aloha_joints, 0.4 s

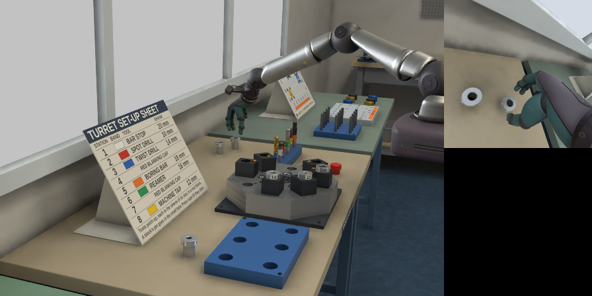R joints 22 75 26 47 119 -34 -128, 793 -172 79, 0 0 -100, 87 -50 0, 50, tips 15 14 125, 24 79 126, 6 79 125, -10 40 66, -21 39 59. Torso joints 740. Base. Camera -185 1636 590, 48 -83 -27, -86 -50 2
[0.379, 1.304, 0.453, 0.823, 2.083, -0.590, -2.234, 0.52, 0.015, 0.014, 0.125, 0.024, 0.079, 0.126, 0.006, 0.079, 0.125, -0.010, 0.040, 0.066, -0.021, 0.039, 0.059, 0.740, 0.000, 0.000, 0.000]

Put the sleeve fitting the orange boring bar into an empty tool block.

[0.371, 1.376, 0.447, 0.769, 2.065, -0.566, -2.230, 0.43, 0.015, 0.019, 0.125, 0.024, 0.074, 0.126, 0.006, 0.074, 0.125, -0.010, 0.040, 0.065, -0.021, 0.039, 0.059, 0.741, 0.000, 0.000, 0.000]
